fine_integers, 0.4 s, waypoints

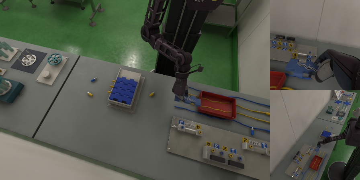R 441 -23 112, 23 44 -87, 89 -46 0, 11, tips 14 23 104, 12 55 105, 6 38 53, -9 36 47, -18 35 43. Base. Camera 755 -243 808, -44 -5 -90, -8 100 -2
44137,-2328,11163,-23969,-14499,-6321,1088,1375,2305,10426,1244,5498,10530,563,3809,5251,-884,3572,4669,-1831,3498,4263,0,0,0

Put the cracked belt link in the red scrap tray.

44032,-2217,11229,-23973,-14502,-6333,0,1679,5083,9296,1804,2744,9283,562,3814,5247,-855,3557,4673,-1796,3496,4263,-4105,9513,423
